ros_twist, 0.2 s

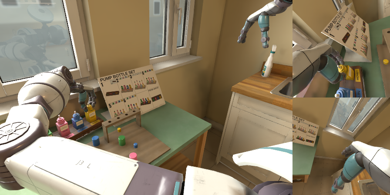R 706 -281 1320, 0 0 -100, 100 0 0, 119, tips 21 -14 152, 30 130 154, 6 130 155. L 897 528 984, 3 -2 -100, -87 50 -4, 30, tips 21 -31 153, 34 -83 154, 9 -82 155. Base. Camera 36 400 1455, 86 -21 -46, -24 -97 -2

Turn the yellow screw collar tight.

right_twist: {linear: {x: 0.000, y: 0.000, z: 0.000}, angular: {x: 0.00, y: 0.00, z: 0.00}}
right_gripper: {position: 0.119}
right_thumb: {thumb_x: 0.000, thumb_y: 0.000, thumb_z: 0.000}
right_index: {index_x: 0.000, index_y: 0.000, index_z: 0.000}
right_middle: {middle_x: 0.000, middle_y: 0.000, middle_z: 0.000}
left_twist: {linear: {x: 0.000, y: -0.001, z: 0.002}, angular: {x: -0.01, y: -0.01, z: 0.69}}
left_gripper: {position: 0.046}
left_thumb: {thumb_x: 0.000, thumb_y: 0.024, thumb_z: 0.000}
left_index: {index_x: -0.001, index_y: -0.023, index_z: 0.000}
left_middle: {middle_x: 0.000, middle_y: -0.036, middle_z: 0.001}
cmd_vel: {linear: {x: 0.000, y: 0.000}, angular: {z: 0.00}}
